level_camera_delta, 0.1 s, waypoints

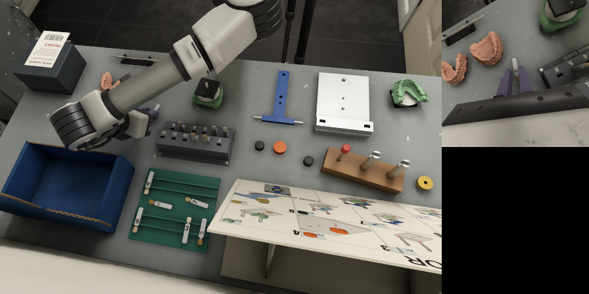R -222 592 371, 26 78 57, 90 1 -43, 15. Base. Camera 609, -8 90 42, 100 9 0

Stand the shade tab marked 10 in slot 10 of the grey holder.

R500500500499501500485 B499500500
